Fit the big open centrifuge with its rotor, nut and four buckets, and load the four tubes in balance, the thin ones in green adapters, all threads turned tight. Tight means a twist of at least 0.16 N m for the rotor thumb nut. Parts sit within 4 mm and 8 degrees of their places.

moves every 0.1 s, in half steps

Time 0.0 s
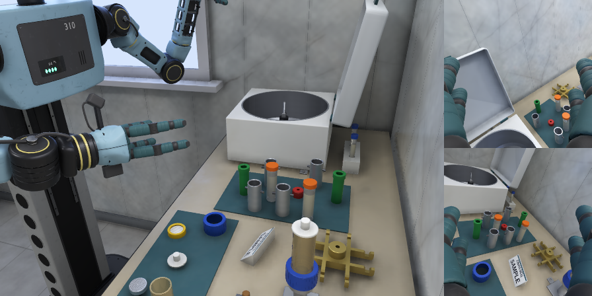C527 R468566402579510561561471426112t519434631i519566631m481566631r481434631e350543364 L512511530565507424425524438112t519566631i519434631m481434631r481566631e447577573

R498498501 L498498501
R498494499 L498494501
R498480499e502482501 L498480501e500482500
R498462499e502464501 L498462499e500464500
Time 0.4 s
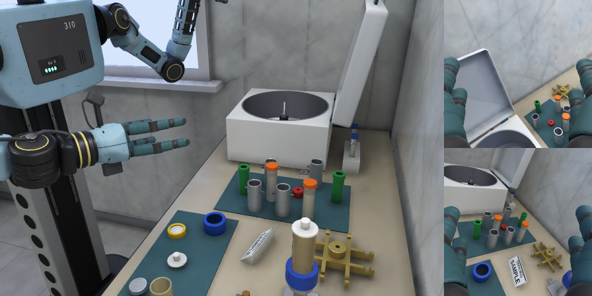C527 R468565402579510561561471426112t519434631i519566631m481566631r481434631e350542364 L512510530565507424425524438112t519566631i519434631m481434631r481566631e447576573

R498444501e500448500 L496446499e502448501
R498436501e500444500 L496436501e505440503
R498436501e500444500 L496436501e505440503
R498442501e502446501 L498442501e501444502
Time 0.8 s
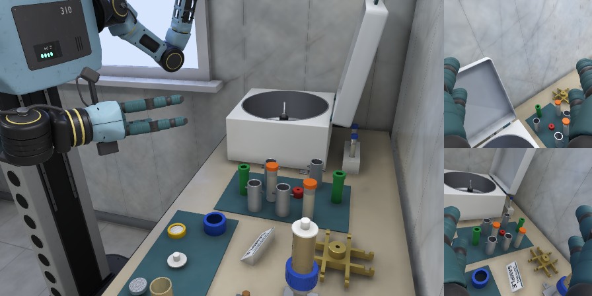C527 R468555402579510561561471426112t519434631i519566631m481566631r481434631e350533364 L512500530565507424425524438112t519566631i519434631m481434631r481566631e448566574

R498452501e502450501 L498452501e497450497
R498466501e504458501 L498464501e491462494
hold
R498492499
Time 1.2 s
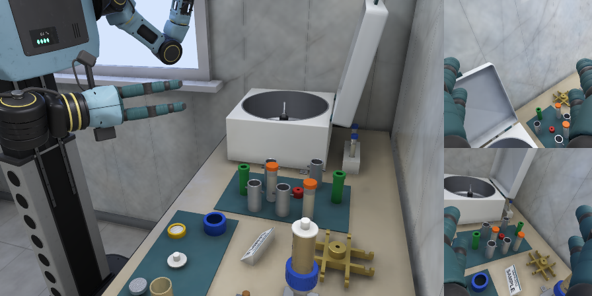C527 R468549402579510561561471426112t519434631i519566631m481566631r481434631e350526365 L512493530565507424425524438112t519566631i519434631m481434631r481566631e447559573

L498498499
hold
hold
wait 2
L496498499498500501500
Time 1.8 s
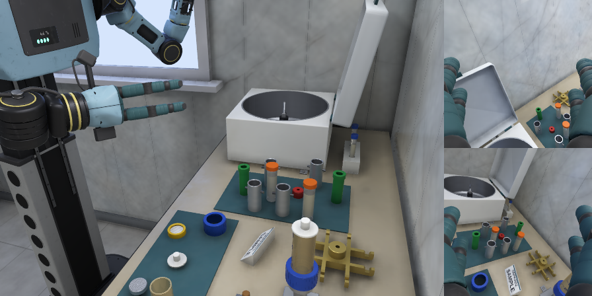C527 R468548402579510561561471426112t519434631i519566631m481566631r481434631e350525365 L512493530565507424425524438112t519566631i519434631m481434631r481566631e447559573

L498496493493502504500
L500492485483502508500e497500503
L502486476474504514500e494500507
L502480468462506519500e492500508
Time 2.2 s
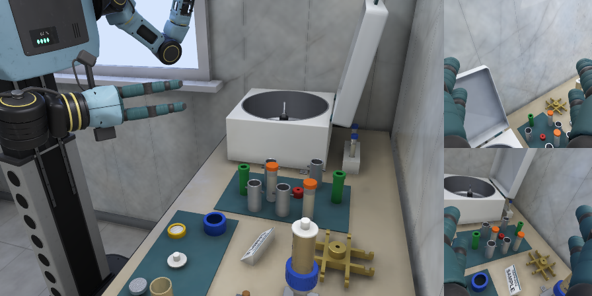C527 R468548402579510561561471426112t519434631i519566631m481566631r481434631e350526364 L513492527563503423423513438112t519566631i519434631m481434631r481566631e446559573

L503476457450510526500e490502508
L503474451437514535500e487502509
L504474447426518544500e485502510
L504474445415522554500e482502512
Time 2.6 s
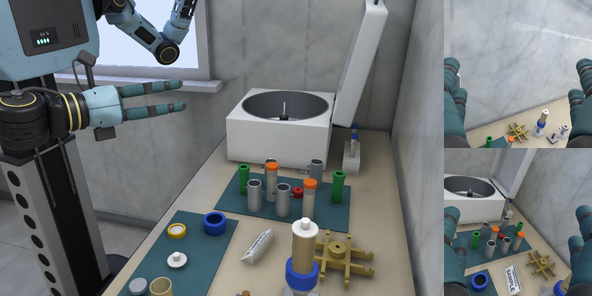C527 R468548402579510561561471426112t519434631i519566631m481566631r481434631e350526364 L514487518558487420420474446112t519566631i519434631m481434631r481566631e444559575

L506476448407528562500e480502511
L507480452396534572500e478502513
L508486461388540580500e476502514
L514496473379546588500e473502516
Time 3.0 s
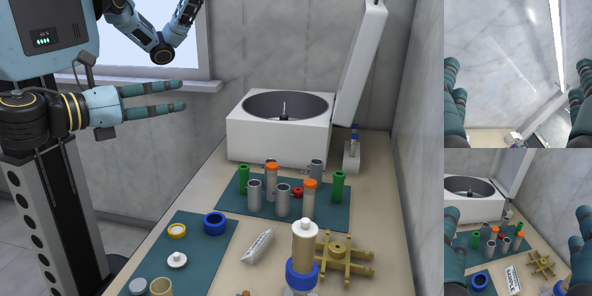C527 R468548402579510561561471426112t519434631i519566631m481566631r481434631e350526364 L515483510553462424437423495112t519566631i519434631m481434631r481566631e441560577

L520510487371552594500e473500516
L526528503362554598500e471500517
L532550519355556600500e468498518
L536574536348554596500e468496520
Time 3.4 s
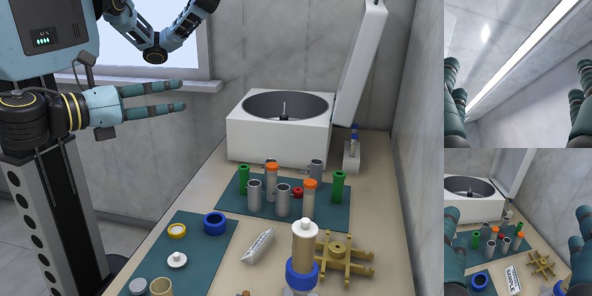C527 R468548402579510561561471426112t519434631i519566631m481566631r481434631e350525364 L520488511561441447496431572112t519566631i519434631m481434631r481566631e436560580

L537602553341550592500e469494523
L533632571336542587500e469490523
L521660584332532579500e469490523
L502676602329516566500e468492518
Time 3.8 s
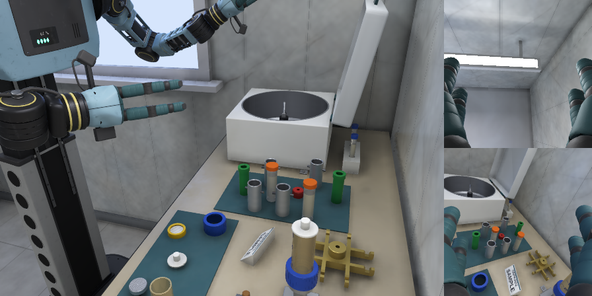C527 R468548402579510561561471426112t519434631i519566631m481566631r481434631e350525364 L526510523583446487531526591112t519566631i519434631m481434631r481566631e430559584

L479664627327494543500e470506504
L455638652325468521500e475528479
L444638655313444512500e485552448
L441672621297432514500e502566422
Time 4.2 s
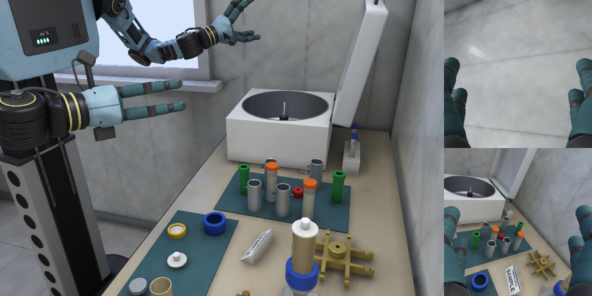C527 R468548402579510561561471426112t519434631i519566631m481566631r481434631e350526364 L521533546588471538515592536112t519566631i519434631m481434631r481566631e425562583

L444700553297430522500e523566407
L462692479322444529500e539554409
L489654425354466533500e550536422
L509614395384484533500e552520437
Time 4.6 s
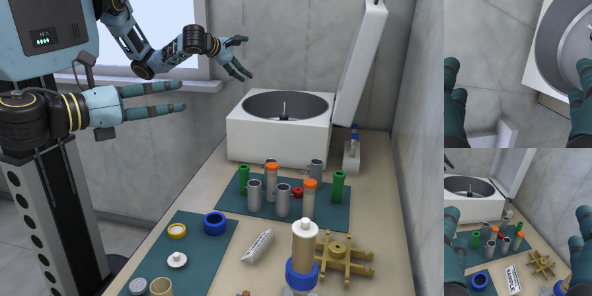C527 R468549402579510561561471426112t519434631i519566631m481566631r481434631e350526364 L515566549568542559505579438112t519566631i519434631m481434631r481566631e429571569

L514580386401496529500e551508449
L512556387414500527500e546502459
L504536391423500525500e540500465
L500522401434500524500e537498469
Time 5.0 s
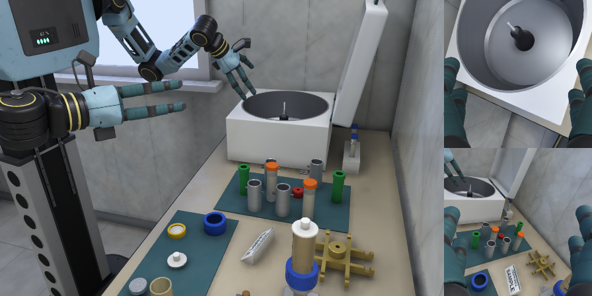C527 R468548402579510561561471426112t519434631i519566631m481566631r481434631e350525364 L516580527556579525497532405112t519566631i519434631m481434631r481566631e436572561

L497510412442502522500e532498473
L495504424454502519500e527498478
L493498440463502515500e521496483
L495496457472502511500e516496488
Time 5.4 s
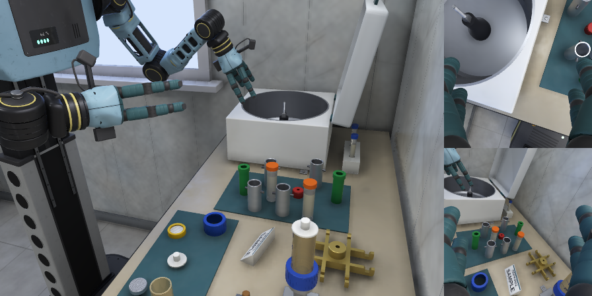C527 R468548402579510561561471426112t519434631i519566631m481566631r481434631e350526364 L515581514546589503495506400112t519566631i519434631m481434631r481566631e441572557

L497496474481500507500e510498492
L497496489
hold
hold
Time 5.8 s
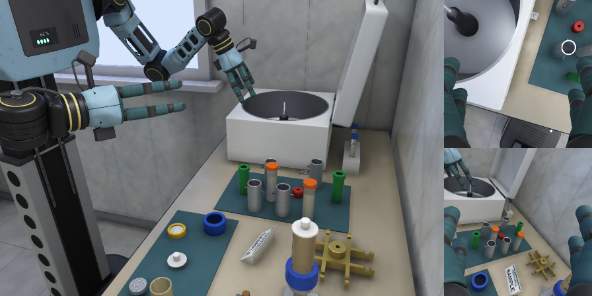C527 R468548402579510561561471426112t519434631i519566631m481566631r481434631e350526364 L515581511544590498495500400112t519566631i519434631m481434631r481566631e442571556

hold
hold
hold
hold
L497498503
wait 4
L499500502 B504498498
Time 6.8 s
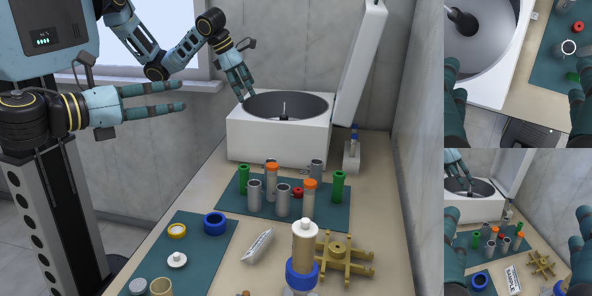C527 R468548402579510561561471426112t519434631i519566631m481566631r481434631e350526364 L515581511544590498495500400112t519566631i519434631m481434631r481566631e442571556

B512493495
B521488491
B529483487
B536479484
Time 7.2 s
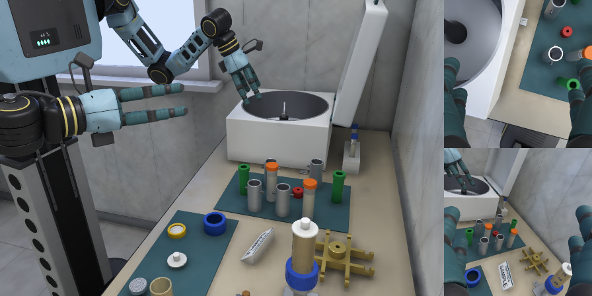C527 R470548395580510559559470425112t519434631i519566631m481566631r481434631e352526357 L519581503544590496493500400112t519566631i519434631m481434631r481566631e449571546

B542476482
B547473479
B551471477
B553469476
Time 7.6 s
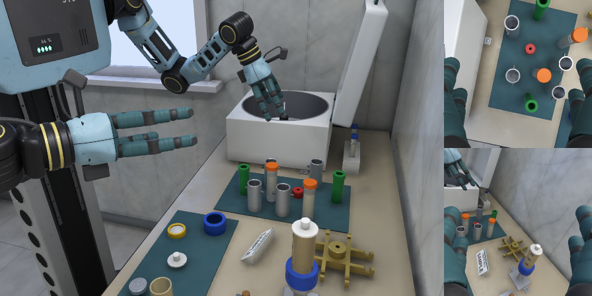C527 R477548366584510554554471421112t519434631i519566631m481566631r481434631e356526339 L533581470543590494486500401112t519566631i519434631m481434631r481566631e464571522

B554468476
B554468476
B552470477
B549471478
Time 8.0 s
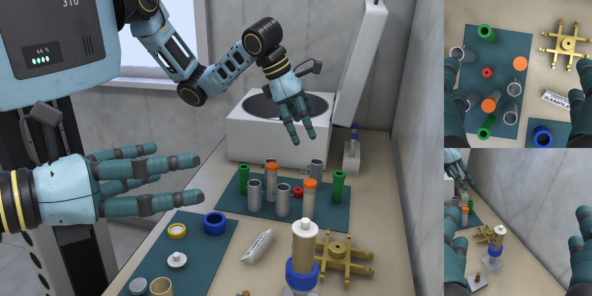C527 R481549334587510548548471417112t519434631i519566631m481566631r481434631e358526317 L544581435543590491479500402112t519566631i519434631m481434631r481566631e480571491

B545474480
B540477483
B533481485
B526485488
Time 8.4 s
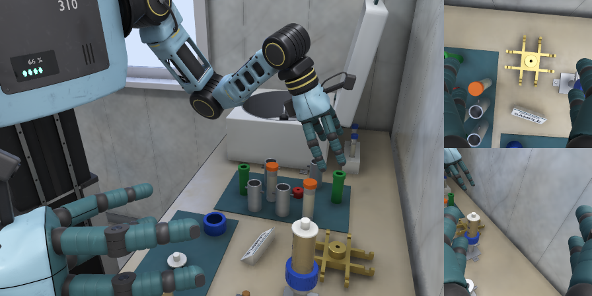C527 R483549310590510543544471415112t519434631i519566631m481566631r481434631e359525300 L551581407542590489473500404112t519566631i519434631m481434631r481566631e490571468

B518490492
B510495496
hold
hold
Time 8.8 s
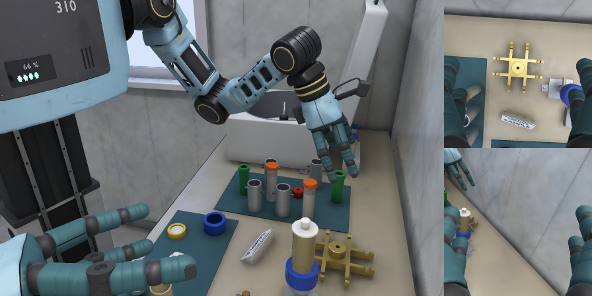C527 R483549304590510541542471414112t519434631i519566631m481566631r481434631e359525295 L553581400542590488472500404112t519566631i519434631m481434631r481566631e493571461

hold
hold
hold
hold
